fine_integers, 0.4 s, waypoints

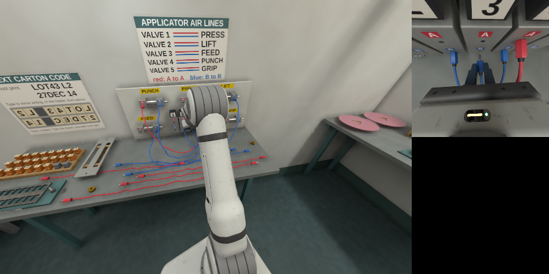R 703 -188 85, 43 -25 -87, -28 -95 14, 15. Base. Head -29 37. Camera 0 108 601, 70 -39 -60, -49 -87 0
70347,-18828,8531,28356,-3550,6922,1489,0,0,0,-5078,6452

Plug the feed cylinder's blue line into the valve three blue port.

72240,-19439,8479,28346,-3554,6947,46,-12,0,0,-5077,6452
